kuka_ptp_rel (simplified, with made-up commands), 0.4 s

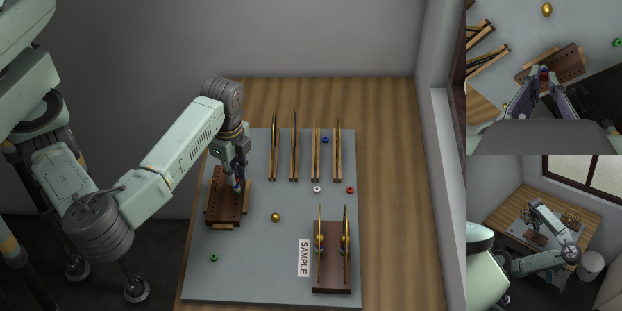R joints 38 104 -81 123 -73 90 -83, 577 170 103, 0 0 -100, -18 -98 0, 14. Torso joints 554. Base. Camera 1046 -574 1126, -36 57 -74, 90 43 -10

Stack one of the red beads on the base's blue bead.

PTP_REL {A1 -0.12, A2 -0.23, A3 -0.47, A4 0.19, A5 -0.45, A6 -0.29, A7 0.20}
GRIP(8.9)
